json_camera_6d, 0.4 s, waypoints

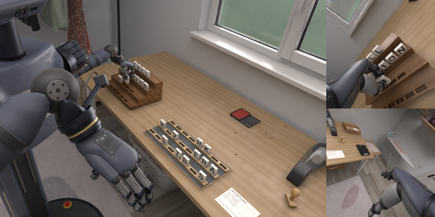R -84 151 508, -8 81 58, 93 27 -26, 96, tips 15 -12 123, 21 106 124, 4 106 125, -13 107 122, -28 104 102. L -213 -187 1535, -16 71 69, -80 32 -51, 7, tips 15 -34 124, 24 -57 126, 6 -57 125, -10 -42 56, -22 -41 51. Base. Camera 1646, 8 -81 -58
{"right": {"position": [-0.084, 0.151, 0.508], "rotation": [0.364, -0.516, 0.775, 0.928, 0.268, -0.257], "gripper": 0.096, "thumb": [0.015, -0.012, 0.123], "index": [0.021, 0.106, 0.124], "middle": [0.004, 0.106, 0.125], "ring": [-0.013, 0.107, 0.122], "little": [-0.028, 0.104, 0.102]}, "left": {"position": [-0.213, -0.187, 1.535], "rotation": [0.576, 0.632, -0.518, -0.802, 0.316, -0.507], "gripper": 0.007, "thumb": [0.015, -0.034, 0.124], "index": [0.024, -0.057, 0.126], "middle": [0.006, -0.057, 0.125], "ring": [-0.010, -0.042, 0.056], "little": [-0.022, -0.041, 0.051]}, "base": [0.000, 0.000, 0.000]}

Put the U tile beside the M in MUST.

{"right": {"position": [-0.083, 0.151, 0.508], "rotation": [0.364, -0.516, 0.776, 0.928, 0.268, -0.258], "gripper": 0.096, "thumb": [0.015, -0.012, 0.123], "index": [0.021, 0.106, 0.124], "middle": [0.004, 0.106, 0.125], "ring": [-0.013, 0.107, 0.122], "little": [-0.028, 0.104, 0.102]}, "left": {"position": [-0.242, -0.198, 1.572], "rotation": [0.573, 0.644, -0.507, -0.802, 0.312, -0.509], "gripper": 0.000, "thumb": [0.017, -0.048, 0.120], "index": [0.022, -0.049, 0.122], "middle": [0.006, -0.050, 0.122], "ring": [-0.011, -0.042, 0.056], "little": [-0.021, -0.040, 0.051]}, "base": [0.000, 0.000, 0.000]}
